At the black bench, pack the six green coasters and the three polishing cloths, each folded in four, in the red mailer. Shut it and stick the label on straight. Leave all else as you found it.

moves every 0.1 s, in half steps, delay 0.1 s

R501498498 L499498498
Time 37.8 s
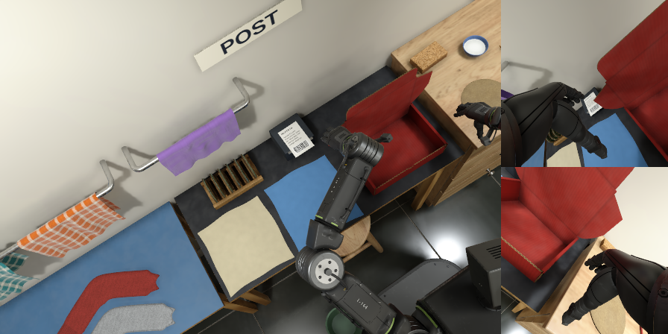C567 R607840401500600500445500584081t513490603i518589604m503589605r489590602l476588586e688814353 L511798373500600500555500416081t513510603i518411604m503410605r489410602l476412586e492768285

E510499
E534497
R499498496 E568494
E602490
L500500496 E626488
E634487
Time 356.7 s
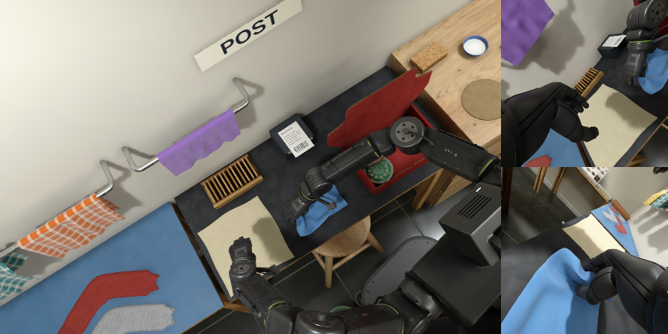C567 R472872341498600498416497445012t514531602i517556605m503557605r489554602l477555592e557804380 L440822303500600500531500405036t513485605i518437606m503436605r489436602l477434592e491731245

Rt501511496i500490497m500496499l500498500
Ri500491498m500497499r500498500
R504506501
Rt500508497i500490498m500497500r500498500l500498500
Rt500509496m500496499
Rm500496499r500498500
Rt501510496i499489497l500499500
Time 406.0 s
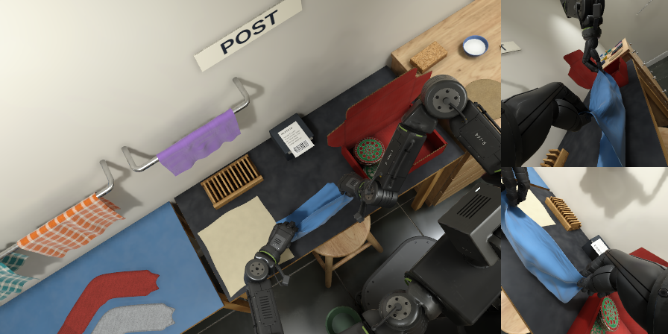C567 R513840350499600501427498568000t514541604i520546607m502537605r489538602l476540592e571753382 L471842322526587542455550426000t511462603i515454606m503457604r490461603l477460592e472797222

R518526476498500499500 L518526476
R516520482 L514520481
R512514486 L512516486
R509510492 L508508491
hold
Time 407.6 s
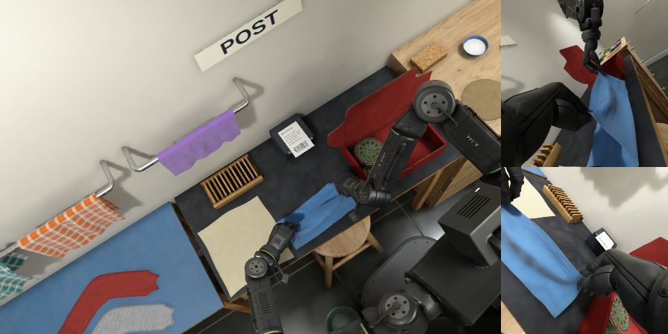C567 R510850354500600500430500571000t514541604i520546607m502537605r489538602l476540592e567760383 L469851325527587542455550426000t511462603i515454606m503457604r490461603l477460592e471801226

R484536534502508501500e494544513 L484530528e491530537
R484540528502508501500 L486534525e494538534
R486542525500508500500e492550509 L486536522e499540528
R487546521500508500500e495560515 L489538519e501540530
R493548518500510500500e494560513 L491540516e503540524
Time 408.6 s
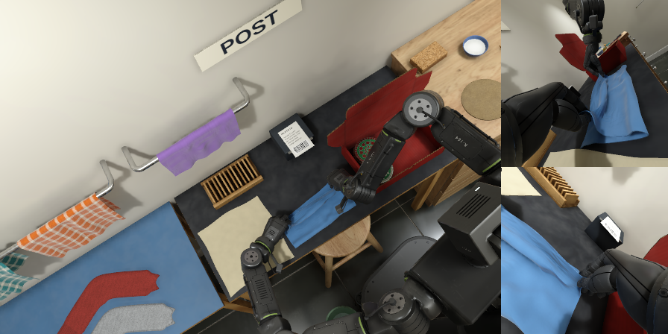C567 R504868364500600500439500579000t514541604i520546607m502537605r489538602l476540592e564780388 L463867334527587542455550426000t511462603i515454606m503457604r490461603l477460592e470816238

hold
R503500500
hold
hold
R499500507 L495498506
R494500513 L488496511
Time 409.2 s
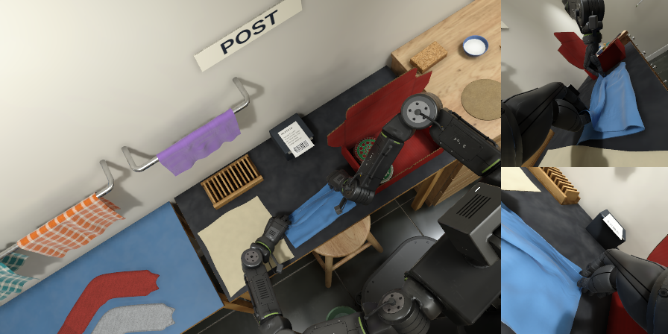C567 R504870364500600500439500580000t514541604i520546607m502537605r489538602l476540592e564782388 L463869334526587542455550426000t511462603i515454606m503457604r490461603l477460592e470817238

R494500513t501513494i496486495m501498498r500502500l500503500 L488496511t503490495i502510496m501501499r500498500l500497500
Rt500503498i497491497m501501499r500503500 L493496508t502499499i502504498m500498500r500494500l500495500
R500498503t499490501i498501499m500509501r500510500l500512501 L497496503t501512502i502493500m500490501r499484501l500488500
Rt500494501i499497499m500506501r500503500l500504500 L499494502t500508502i500498500m500495501r500493500l500493500
R502498501t499488501i499502498m501512501r500506500l501505500 L498494499t500513502i500492500m500492501r500493499l500493500
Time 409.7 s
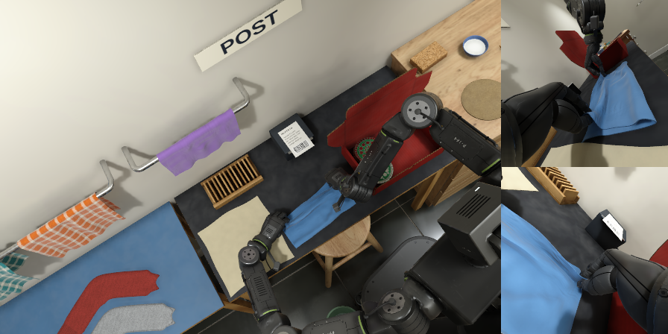C567 R502870366500600500439500580000t514540603i518548607m503539604r489545602l476547592e564782388 L460868336526587542455550426003t513467604i517451605m503451605r489450603l477452592e470817241

R500498503t499491502i499498498m501509502r500501500l501499499e505512507 L498494499t500505501i500497500m500498500r501498499l500496500
R500496503t498486501i499504497m501513501r500506500l500505500 Lt500507500i500493500m500493500r500493500l500491500
R502494504t499496500i500503499m500503500r500503500l500503500 L500494497t500501500i500499500m500499500r500498500l500496500
R502492504t500495500i500507501m499505500r500508500l500507500 L500494497t500505500i500494500m500494500r500494500l500493500
R500490503t500499500i500504501m499502500r500504500 L497492495t500501500i500499500m500499500r500498500l500498500
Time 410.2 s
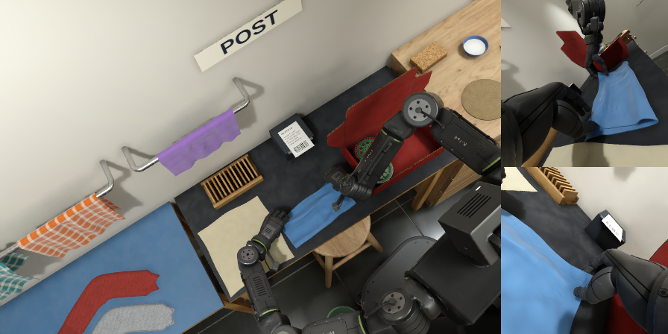C567 R502869367500600500439500580012t512526605i517550604m504552605r489550602l477551592e565783389 L460867336526587542455550426019t512477605i517445606m503445605r489445602l477443592e470817241

R499482504t500493500i500508501m500507500r500508500l500508500 L491488489t500507500i500494500m500493500r500493500l500494500
R499474504t500498500i500502500m500501500r500502500l500502500 L485484484t500502500i500499500m500499500r500499500l500499500
R499470504t500494500i500505500m500505500r500506500l500506500 L482482481t500506500i500494500m500494500r500494500l500495500
R499470504502498501500t500499500i500501500m500501500r500501500l500502500 L483484483t500510500i500490500m500490500r500490500l501492500
R499478502500492500500t500494500i500506500m500507500r500506500l500507500 L492486485499502502500t500512500i500488500m500488500r500489500l501489500
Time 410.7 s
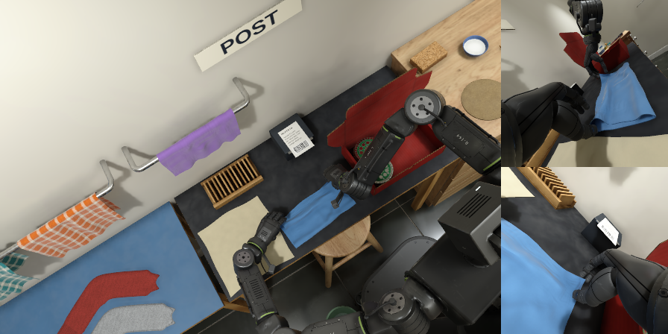C567 R501865368500600500439500580025t512521605i517558606m503558605r489559602l477560592e566781390 L456865333526587542455550426032t512483605i518438606m503438606r489437602l477436592e469815240

R498482499500482500500t500499500i500501500m500501500r500501500l500501500 L502484489497504503500t501500500i500501500m500501500r500501500l500500499
R497484497500472500500t500494500i500506500m500506500r500506500l500506500 L509480489495506506500t500501500i500499500m500500499r500499500l500499499
R495482496502466501500t500498500i500501500m500501500r500501500l500501500e525502519 L512476489493508508500t500503500i500497500m500497500r500496500l500496499
R495480493500460503500t500495500i500505500m500504500r500505500l500504500 L515472489492508506500
R495480493499456502500t500499500i500501500m500501500r500501500l500501500 L515470489492510506500t500502499i500499499m500498500r500499500l500499500
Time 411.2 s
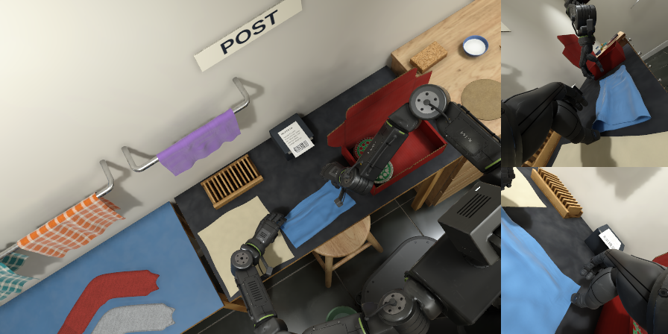C567 R500861367500600501427499568035t512516605i517563606m503563605r489563602l477565592e569778391 L457861330525589539450546426049t512491605i518430606m503430605r489429602l477427592e469813238

R494480495499456502500t500496500i500503500m500503500r500503500l500503500 L516472488491510508500t500502500i500498500m500498500r500499500l500499500
R492480493499456502500t500498500i500501500m500501500r500501500l500501500 L516474488492510509500t500502500i500498500
R492484493500456500500t501497500i500503500m500503500r500503500l500503500 L517480486491510508500
R492486491500454500500m500502500r500502500l500502500e513484506 L519484487491510508500r500499500
R492490491499454502500t500498500i500503500m500502500r500503500l500502500e509484502 L520492489489512509500
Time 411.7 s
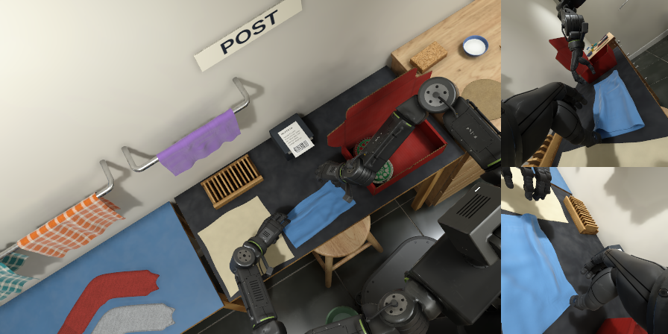C567 R498857366499600500409499540042t513512605i518567606m503567606r489567602l477569592e574777395 L459856327522592531443538427054t512494605i518427606m503427605r489427602l477425592e469809235

R491492489499456502500t500498500m500502500l500502500 L525494490488514511500i500499500
R489496488499456502500t500498500i500502500r500502500 L532498491487516512500
R489494485499456502500t500498500i500502500m500502500r500502500l500502500 L538496493487516512500t500501500m500499500r500499500l500499500
R488496484499454502500t500498500m500502500 L542496497487516512500
R488496484502456501500t500498500i500502500m500502500r500502500l500502500 L548498499485516514500e494488510
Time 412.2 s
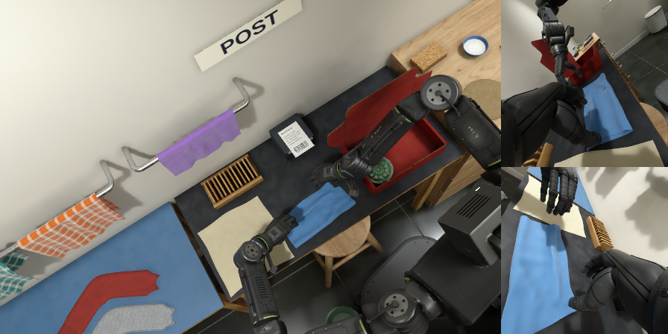C567 R495856363499600500400499507048t513509605i518570606m503570606r489570602l476572592e575773395 L465856325517596520432526431055t512495605i518426606m503427605r489426602l477424591e468807235

R487496481500456500500e485490487 L551498502485516514500e493488515
R484496481500456500500t500498500i500502500m500502500r500502500l501502500e482498487 L553498506485516514500
R483496480499454502500e484508491 L553498512487516512500
R479498479500456503500t500498500i500502500m500502500r500502500e484528497 L555498516487516512500
R473500476500458503500e488556505 L555500522488514511500
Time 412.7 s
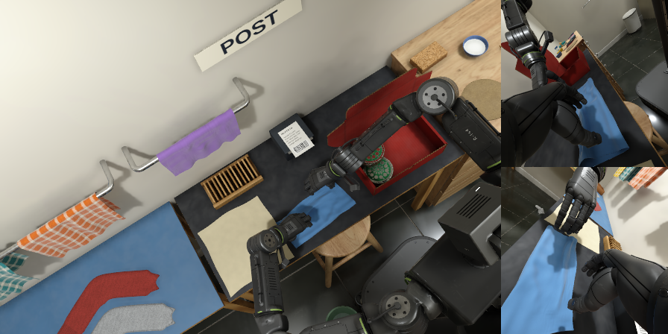C567 R492856359499600499404499474053t513507605i518572606m503572605r489573602l477575592e572771392 L475856326508599508423512438056t512495605i518426606m503426605r489426602l477424591e467804237

R470504474500462503500t500498500m500502500l500501500e488578508 L559502527491512511500
R467508471499466502500m500501500 L561506534493510508500
R465510473499472502500i500501500r500501500l500502500 L559510535495508506500
R470510474499478502500 L550510530
R476508479500484503500 L541506523497504503500
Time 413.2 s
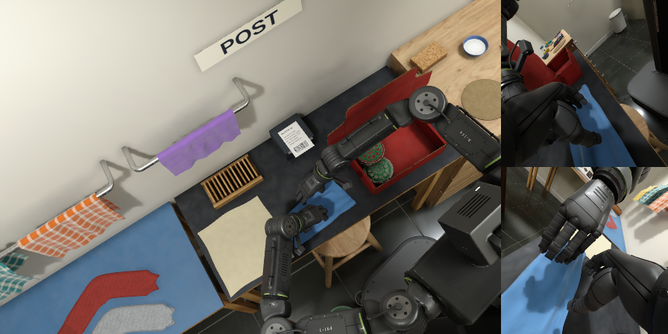C567 R484857354499600499414498450056t513505605i518574606m503574605r489574602l477575592e569784392 L487857332502600501417503444056t512495605i518426606m503426605r489426602l477424591e465806246

L526502512
hold
hold
R503498500500500500500
hold
hold
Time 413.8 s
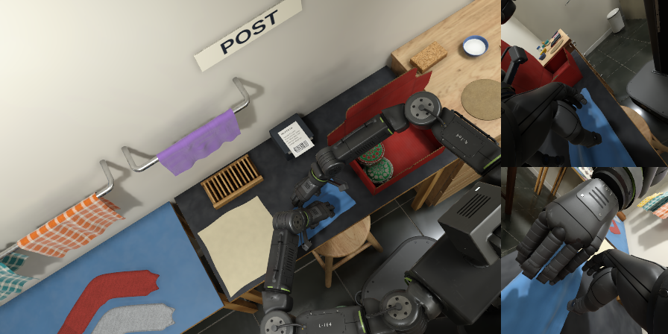C567 R481858352498600499416498445057t513505605i518574606m503574605r489575602l478574592e566789391 L491858334501600501417501445056t512495605i518426606m503426605r489426602l477424591e465807250

hold
R500506500500498500500m500501500 L503506503t500501500i500499500m500499500r500499500
R500514500t500499500i500501500r500501500l499503499 L505514504500498500500l500499500
R498524499500496500500 L505526507500496500500t500501500i500499500m500499500
R498530499500496500500t500498500m500501500 L506532508500494500500t500501500i500499500m500499500r500499500
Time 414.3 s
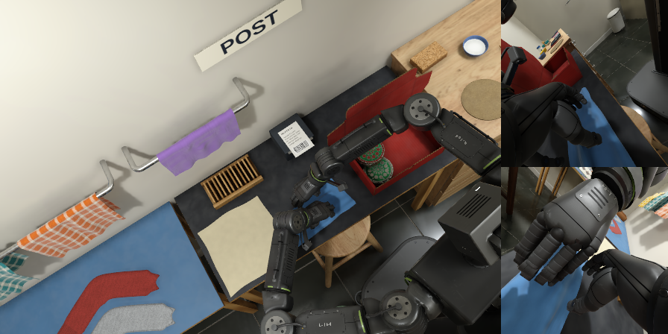C567 R481860352498600498417498444058t513504605i518575606m503575605r489575602l477575592e566790390 L491859334501600501417501445057t512496605i518426606m503426605r489425602l477424591e465807250

R497534500500496500500 L506536508
R498536499 L505536507500496500500
R500536500502498501500 L503536503
R501536498 L503536500
R503530500 L503528500
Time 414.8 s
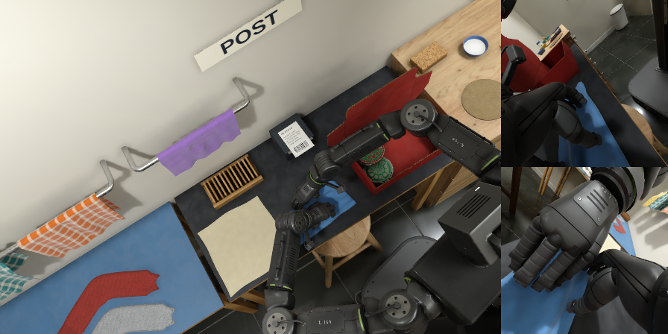C567 R480867352499600499418498442060t513503605i518575606m503575605r489575602l477576591e565797389 L492867336502600500419502442059t512496605i518425606m503425605r489424602l477424591e465811252

R504522498e497514495 L503520500
Re495506496 L503510500
R503504500i500501500r500499500l499500500
Rt500505500i500498500m500498500r500495500l500496500
Rt500511500i500495500m500497500l500497500
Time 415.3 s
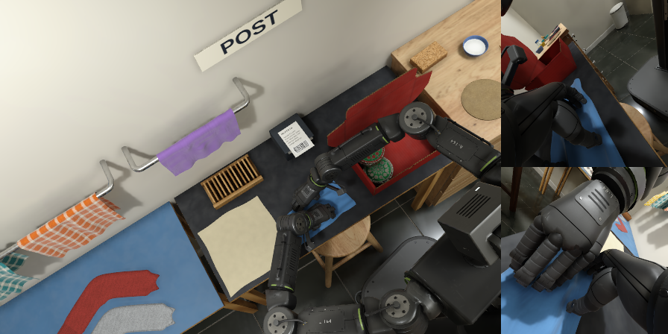C567 R480871352498600499418498442060t513503605i518575606m503575605r489575602l477575592e564799388 L492871336502600501419502442059t512496605i518425606m503425605r489424602l477424591e466813252

Rt501514500i500493500m500496500l500498500 Lt501501500
Rt500509500m500495500r500496500l499499499
Rt500504499i500496499m500494499r500494500l499497499
Rt500502499i500496499m500494499r500492500l499495498
Rm500495500r500493500l500495498
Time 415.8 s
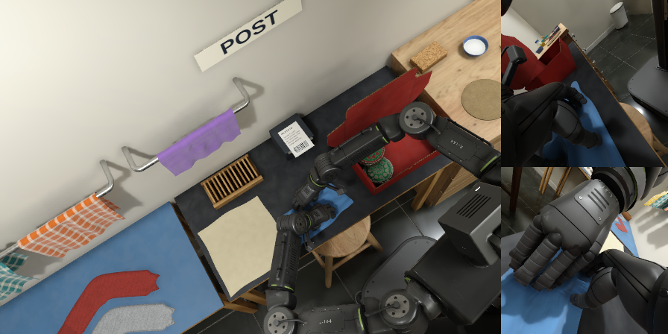C567 R480871352498600499418498442040t513515605i518567605m503568605r489566602l477566593e564799388 L492871336502600501419502442059t513497605i518425606m503425605r489424602l477424591e466813252

R503500500t500499500i500498500r500495500l500497499 L503502500
R503502500t500499500m500498500r500496500l500498500 L503504500t500501499
Rm500498500l500498500 L503508500
R503504500l500498500 L503508500
L503510500
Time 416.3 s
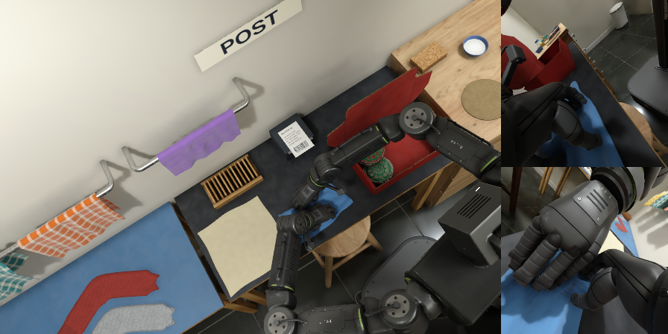C567 R480871352498600499418498442036t513515604i518564605m503564605r489559602l477561592e564799388 L492872336501600501419502442060t513498604i518425606m503425605r489424602l477424591e466813252

R503504500i500499500m500499500r500499500
Lm501499500
R503506500 Lt500499501i500499500
Rl500499500 L501508498
Rm500499500 Lt500497501m500501501l500501500
Rt500498500i500501500m500501500r500502500l500501500 Lr500505500l500504500
Rt500495501i500504501m500504501r500508500l500505500 L501506498t501488500i500504500m500503500l500504500
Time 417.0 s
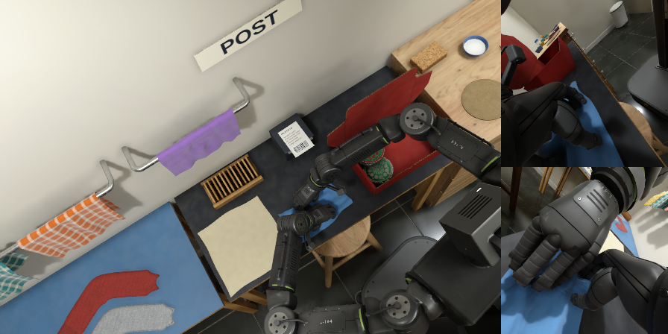C567 R480872352498600499418498442035t513516604i518564605m503563605r489558602l477559592e564800388 L492872336501600501419501442060t513497604i517425606m503425605r489425602l477426592e466813252

Rt500492501i500507501m500508501r500511500l500512500 Lt501479499i500509500m500505500l500501499
Rt500491500i500507500m500508500r500511500 L503508500t501475497i500511499m500507499r500502500l499499499
Rt500491500i500506499m500507500l501506500 Lt502478497i500511499m500508499r500505500l499501498
R503504500t500492500i500504499m500505500l500503500 Lt501489498i500508499m500508500r500509500l499505498
Rt501493500i500502500m500504500l500503500 Lt500499500m500507500r500510500l499508498
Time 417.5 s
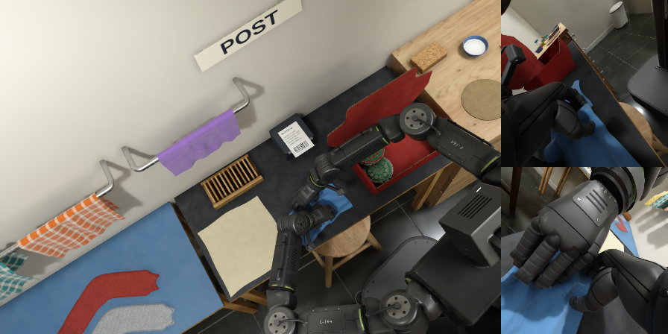C567 R480872352498600499418498442049t512510604i518572605m503571605r489571602l477572592e564800388 L492872336501600501419502442027t513473602i517435605m503433604r489432603l477433593e466813252

R503504500t501498500i500498500m500501500r500499500l500500499 Lt500503501r500508500l500506499
Rt500503500r500495500l500495500 Lt500505501i500501500m500502500r500503500l500502500
R503506500t501513500i500494500m500497500 Lt500510502i500497501m500498501r500496500l500496501
Rt501521498i500491500m500494500 Lt499514502i500494501m500495501r500491500l500494500
Rt502525496i500489500m500493500r500498500l500498500 Lt499514502i500493501m500495501l500493500
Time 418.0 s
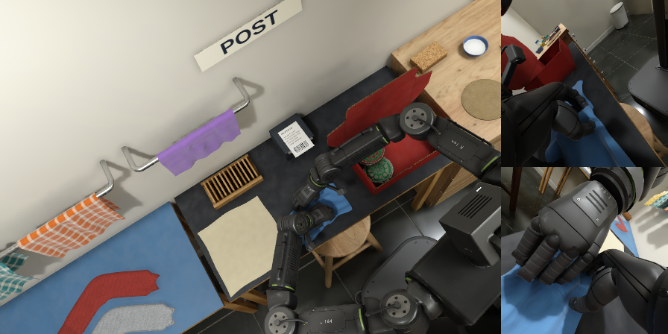C567 R480871352498600499418498442046t513511604i518568605m503572605r489567602l477569592e564800388 L492872336502600501419502442027t513477603i517438605m503437604r489438603l477436592e466813252

Ri500491499m500493499r500496500l500496500 Lt500514501i500493500m500495500l500494500
Rt500506499m500494500r500493500l500493500 Lt500513501m500496501
Rt499497501m500495500r500492500l500493500 Lt500513501i500497500r500499500l500499500
Rt499495502i500498500l500494500 Lt500506501i500499500m500499501r500501500
Rt499494502i500500501m500499501r500498500l500498500 Lt500499500i500501500r500505500l500506500
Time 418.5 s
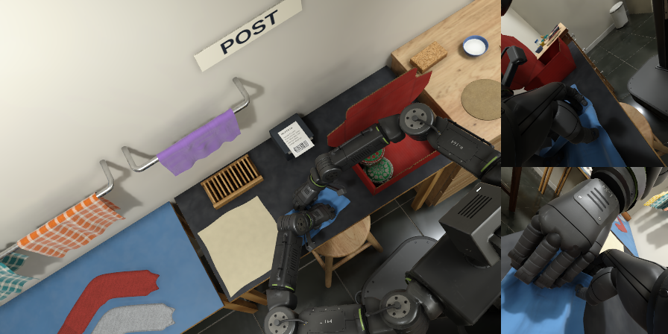C567 R480872352498600499418498442018t514530602i518559604m503562604r489559602l477561592e564800388 L492872336501600501419501442044t512488604i517430605m503432605r489432603l477430592e466813252

Rt499491502i500503501m500501501r500503500l500503500 Lt501489499i500506500m500503500
Rt499487502i500505501m500503501r500506500l500506500 Lt502480496i500510499m500505499
Rt500487502i500506501r500506500l500506500 L500508500t502476495i500511499m500507499
Rt500488502m500503501 Li500509499m500507499r500503500l500503500
Rt500489501i500504500 Lt500496500i500505500r500505500l500505500
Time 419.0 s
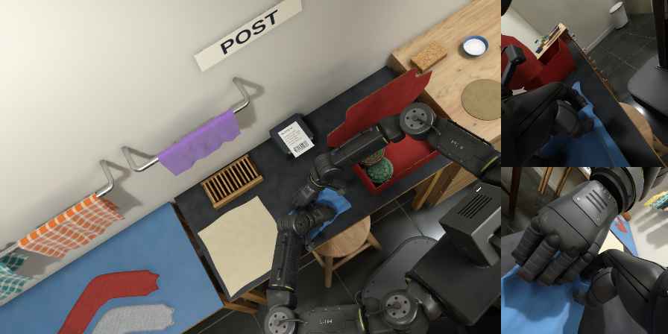C567 R480872352498600499418498442030t513520604i517562605m503563605r489564603l477566592e564800388 L492872336502600501419502442017t514468601i517440604m503437604r489437603l477435592e466813252

Rt500490501i500504500m500502501 Lt499504502m500504500r500506500l500506500
Rt500490500 L501508498t499507503i500501501m500502501r500505500
Ri500501500 Lt499506502l500503500
Rt500496500i500499500m500499500r500498500 Lr500502500l500502500
R503506500t500504501i500495500m500497500r500496500l500496500 Lt500504501i500499500
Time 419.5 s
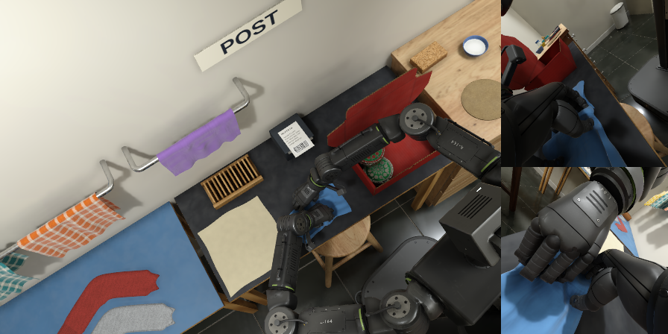C567 R480871352498600499418498442041t512512604i518566605m503564605r489565603l477566592e564800388 L492872336502600501419502442016t513471603i517443605m503441605r489444603l476442592e466814252

Ri500495500m500496500 Lt500507501i500498500m500499500r500497500l500498500
Rt500505500 Lt500510502i500497501m500498501r500495500l500495500
Rm500499500r500497500l500497500 Lt500510502r500495500l500495500
R501506498t501513498i500494499m500497499r500495500l500495500 L500508497t500510502i500497501
Rt502520496i500490498m500495499r500495500l500495500 Lt500510501i501496500
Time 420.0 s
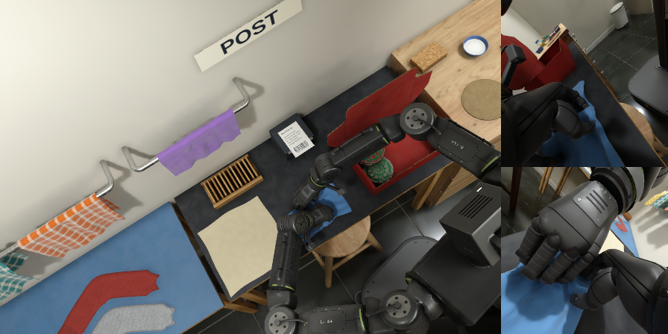C567 R480871352499600499418498442034t512515605i517561605m503561605r489559603l477561592e564800388 L492872336502600501419502442022t513476604i517442605m503441605r489440603l476438592e466813252

Rt502519496i500490498m500495499r500496500l500496500 Lt500511501i501496500m501498500
Rt501511497m500495499r500496500l500496500 Lt500506501i501499500m501500500r500502500l500501500
Rt500506498i500494499m500495500r500495500l500495500 Lt500498500i500502500m500501500r500506500l500506500
R503504500t500502500i500496499m500497500 L501508498t501489498i499506499m500503500
Rt500498501i500498500r500497500l500497500 Lt502481495i499510498m500505499
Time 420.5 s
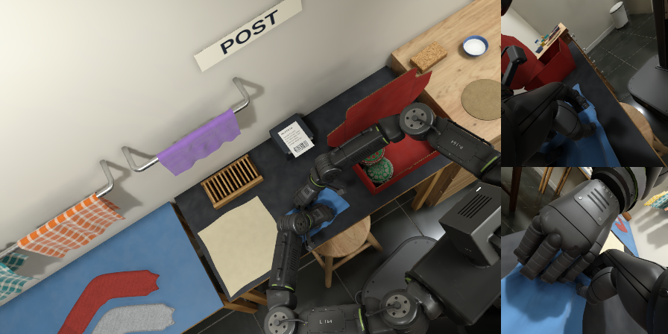C567 R480872352498600499418498442006t514533601i518551604m503553604r489552603l476554592e564800388 L492872336501600501419502442024t513478604i518441605m504441605r489443603l476441592e466813252

R503506500t500496502m500500501r500497500l500497500 Lt502481494i500510498m500505499
Rt499495502i500500501 Lt501489496m500505499r500502500l501502500
Rt499495502 Lt500498500m500503500r500503500l501503500
Rm500500501r500499500l501499500 Lt499503502i500502500m500501501r500504500l500503500
Rr500498500l501498500 L501508498t499505502i500501500l500503500
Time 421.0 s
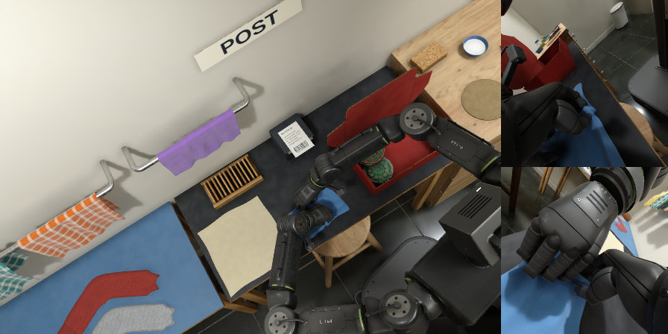C567 R480872351498600499418498442009t513530603i518550605m503552604r489548603l476550592e564800388 L492872336502600501419502442003t514463600i518448604m504447604r489447603l477446592e466814252

Rt499496501 Lt499506503i500500501r500502499
Ll500502500
Rr500501500l500501500 Lt500498500i500502500m500501501r500501500
Ri500501501r500503500l500503500 Lt501495498i500504499m500502500r500502500l500502500
R504506501r500501500l500501500 Lt501488495i500508498m500504499
Rt500506499i500497499m500499500 Lt501486494i499509498m500505499
Rt501515495i500492497m500496499r500498500l500499500
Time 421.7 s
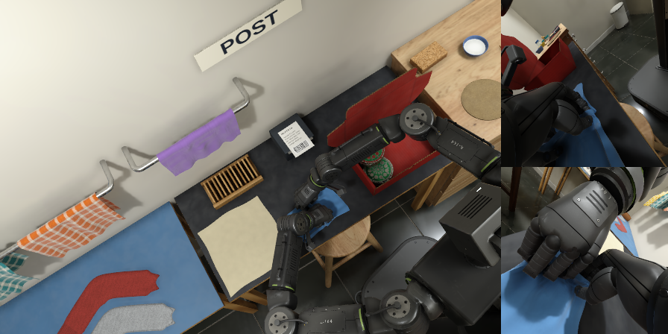C567 R480872352498600499418498442010t513528603i518550605m503552605r489549603l477550592e564800388 L492872336502600501419502442003t514465602i518450604m504449604r489451602l477450592e466814252

R503506500t502518493i500490496m500495498l500499500 Li499509497m500504499r500501500l500501500
Rt502516494m500495499l500498500 L498508499t502486494m500504499r500502500l500502500
Rt502515494 Li500510497
Rt502515494i499490497r500499500 Lm500505499r500502500
R503508500t502516493i499489496m500496498r500498500l500499500
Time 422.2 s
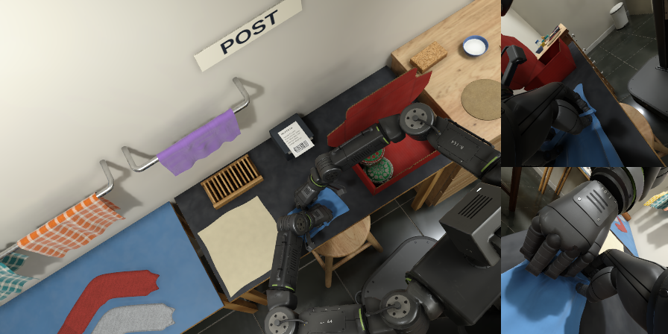C567 R480872352498600499418498443003t513534603i518550605m503549604r489547603l477548592e564800388 L492872336502600501419502442001t513464602i517450605m503450604r489453602l477452592e466814252

Rl500499500 Ll500501500
Rm501495499l500499500 Lt502485493r500502500
Li500511496m501505498
hold
Rt502517493i499488496m500496498r500499500l500499500
Rt502518492 Lt501484493
R503506500t502520491i499486495m500495498 Lt502481491i499512495m500506498
R503504500t502521490m500494498 L500506497i499513495
R503502500l500499500 L501504498
R503500500t502521490i498485495r500499499 L501500498l500501500
R503496500i498485494m500494497 L501496498
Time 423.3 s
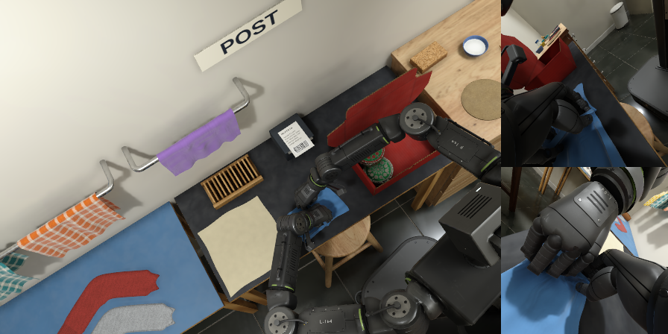C567 R480871352498600499418498442002t514534603i519549605m503548605r489544603l477545592e564800388 L492872336502600501419502442001t514464602i518451605m504451605r489454603l477453592e466813252

R503492500t502522490r500498500l500499500 L501492498t502481490
R503486500m501493497 L503486500t502480490m500506497
R503478500i499485494 L504478498
R503470500 L504470498i498514495
R503462500t502521489i500484493m500493497l500499500 L503464500r500502500
